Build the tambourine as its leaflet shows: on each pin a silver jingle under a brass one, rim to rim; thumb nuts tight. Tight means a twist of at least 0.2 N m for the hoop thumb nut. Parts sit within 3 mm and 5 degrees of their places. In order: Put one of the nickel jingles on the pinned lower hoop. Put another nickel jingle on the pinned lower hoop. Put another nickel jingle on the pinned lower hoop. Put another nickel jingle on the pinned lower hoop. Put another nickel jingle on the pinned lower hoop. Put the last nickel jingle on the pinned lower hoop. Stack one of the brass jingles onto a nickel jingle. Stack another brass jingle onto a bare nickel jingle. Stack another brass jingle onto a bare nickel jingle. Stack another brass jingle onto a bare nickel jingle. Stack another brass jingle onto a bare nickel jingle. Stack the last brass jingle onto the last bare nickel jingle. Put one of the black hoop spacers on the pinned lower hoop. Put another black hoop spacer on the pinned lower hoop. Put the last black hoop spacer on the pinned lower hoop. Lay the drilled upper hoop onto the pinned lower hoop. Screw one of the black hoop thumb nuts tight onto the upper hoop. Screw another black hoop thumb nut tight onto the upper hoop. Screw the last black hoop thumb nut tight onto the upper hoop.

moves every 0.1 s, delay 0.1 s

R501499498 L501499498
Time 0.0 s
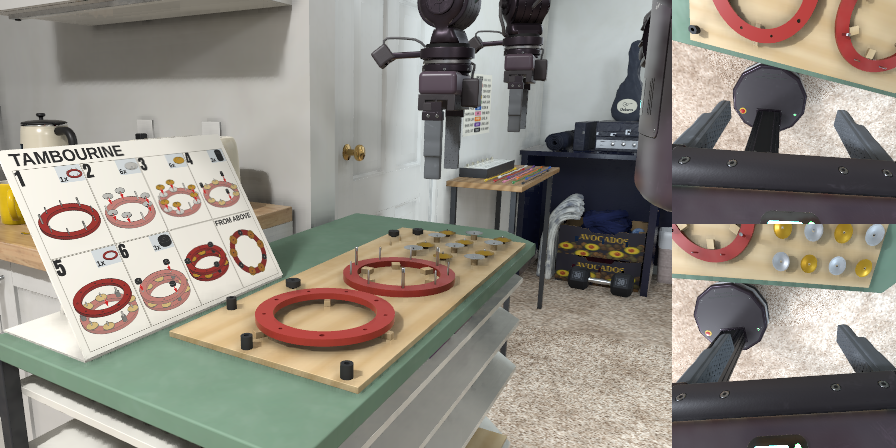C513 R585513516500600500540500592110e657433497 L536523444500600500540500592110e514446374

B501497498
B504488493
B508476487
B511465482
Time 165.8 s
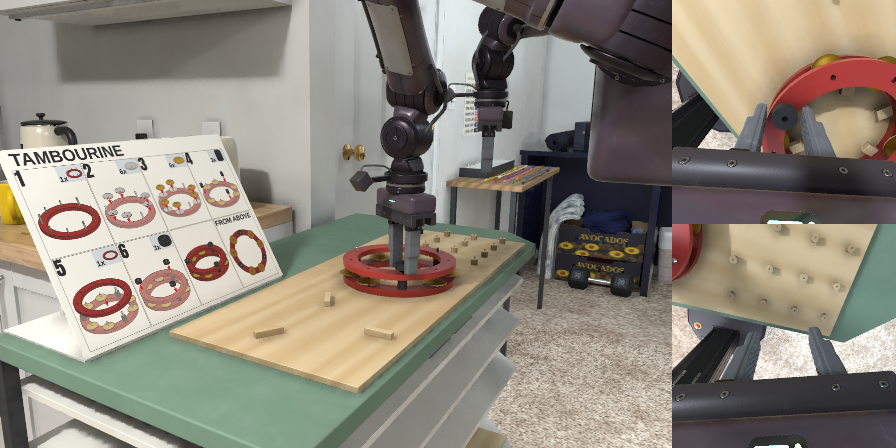C513 R580536547500600500524500597051e652455561 L528568478500600500449500586035e510453421

L500500499500445500500
L501500499500445500500
L501500498500445500500
L500499498500446500500e496512497
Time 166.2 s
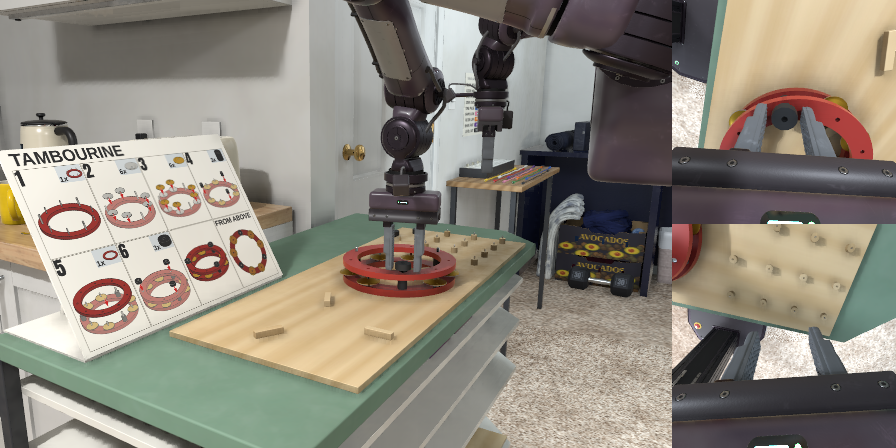C513 R581536547500600500524500597051e652455561 L529568478500600500402500520035e507459418

L500499499500446500500
L500499499501445500500
L501500499500445500500
L501500499500445500500e498511499
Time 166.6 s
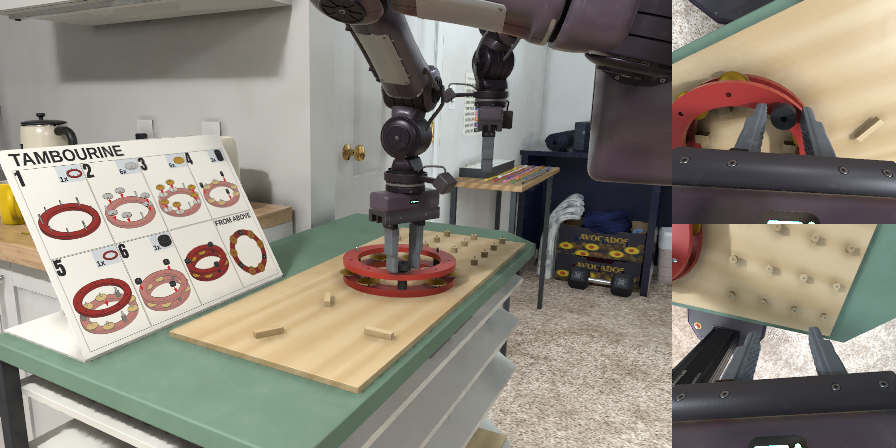C513 R580536547500600500524500597051e652455561 L528568478500600500420500441035e505465416

L500500499500445500500
L501499498500445500500
L501499498500446500500e499504499
L500500498500446500500e500500501
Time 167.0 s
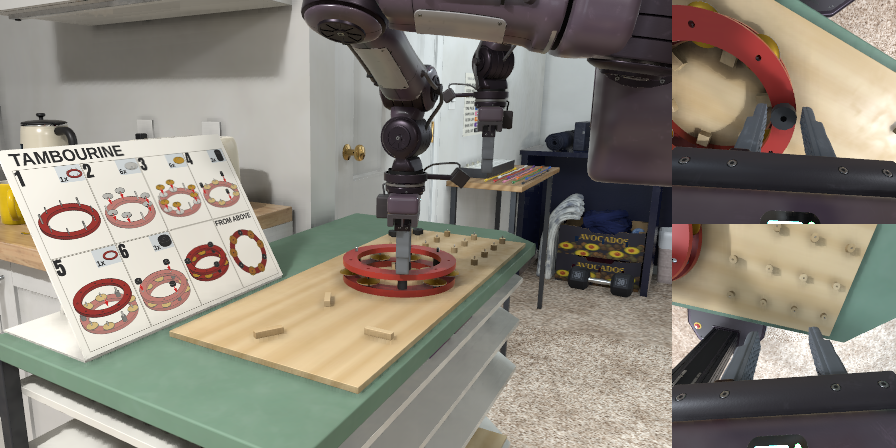C513 R581536547500600500524500597051e652455561 L529568478500600500491500400035e504470414

L500499499500445500500e500501501
L501500499500445500500e501498503
L500500499500446500500
L500499499500446500500e500501501
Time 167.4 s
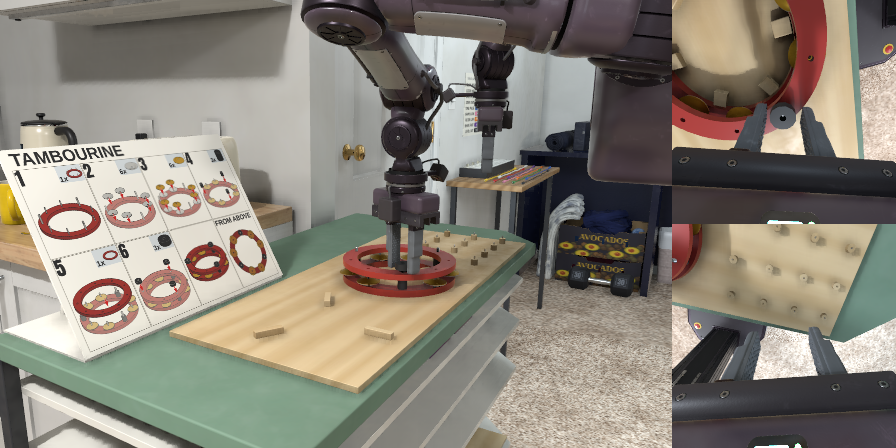C513 R580536547500600500524500597051e652455561 L529568478500600500568500426035e504470415

L501499498500445500500e500499501
L501499499500445500500e500500501
L501500499500446500500e500499501
L500500499500462500500
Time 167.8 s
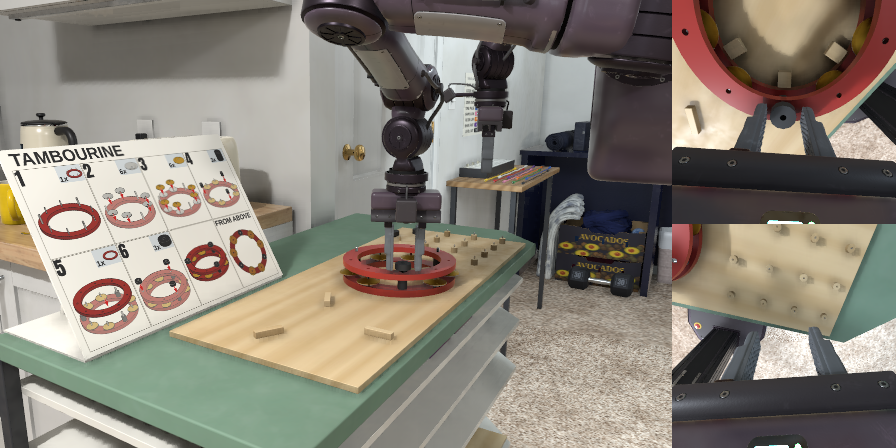C513 R580536547500600500524500597051e652455561 L529568478500600500600500501035e504470415

L500499498500484500500
hold
L501499499501500500481
hold
